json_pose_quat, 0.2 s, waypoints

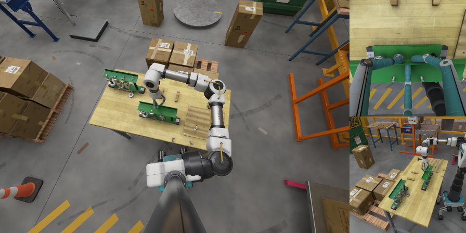R 479 58 186, -5 0 -100, -78 -63 3, 13, tips 0 -16 199, 15 8 200, -5 3 194. Base. Camera 45 -12 1046, 36 -5 -93, -13 -99 0
{"arm": {"position": [0.479, 0.058, 0.186], "rotation": [0.008, 0.903, -0.429, -0.022], "gripper": 0.013, "thumb": [0.000, -0.016, 0.199], "index": [0.015, 0.008, 0.200], "middle": [-0.005, 0.003, 0.194]}, "base": [0.000, 0.000, 0.000]}

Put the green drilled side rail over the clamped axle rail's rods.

{"arm": {"gripper": 0.015, "index": [0.016, 0.011, 0.200], "middle": [-0.005, 0.005, 0.194]}}
